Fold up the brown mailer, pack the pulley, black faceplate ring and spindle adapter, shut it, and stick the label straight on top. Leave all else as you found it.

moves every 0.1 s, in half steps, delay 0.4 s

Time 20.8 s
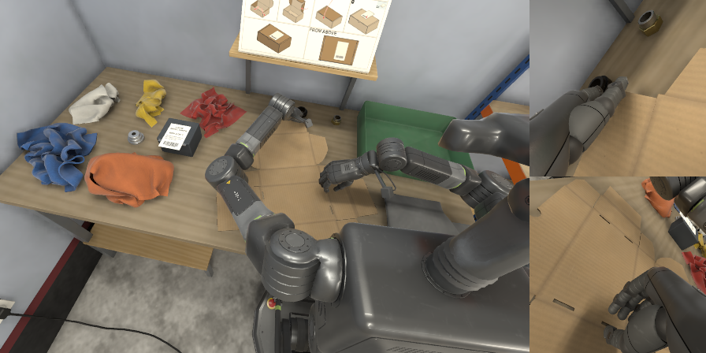C557 R570672354501600510400500503015t515532624i521562625m504562625r488563622l472565610e665638334 L537680431498600507445504416000t564404580i523419605m505416611r487421606l468431591e483644343

R560520516496516503500 L509472480497474482500
R539526511498510500500 L511472480501468492500
R519534505498504500500 L513474479504464497500
R506538501 L513476481504464501500
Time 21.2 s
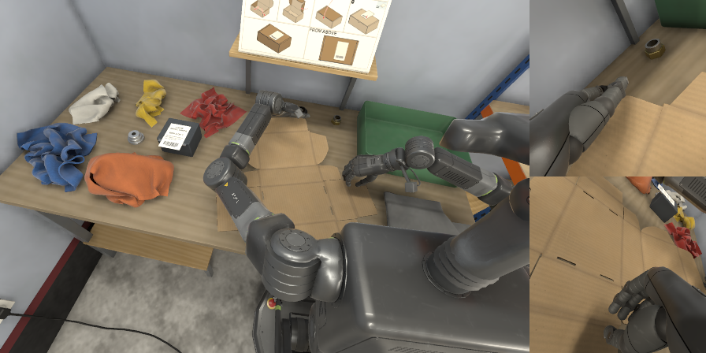C557 R589672360498600506402497519015t515532624i521562625m504562625r488563622l472565610e682636323 L538676429521598498447510416000t564404580i523420605m505416611r487421606l468431591e481644342

R502528500 L510484486504474501500
R500512498 L504492491502488502500
Rt500499500 Li500500501
hold
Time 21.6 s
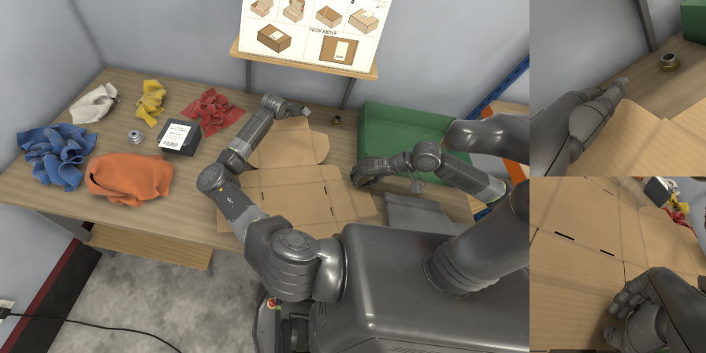C557 R596678362498600504403497525015t515532624i521562625m504562625r488563622l472565610e687638317 L541671426527596504467513406000t564404580i523420605m505416611r487421606l468431591e477646338

hold
Rt501499501
hold
Rt501498501 L500496498i500501499
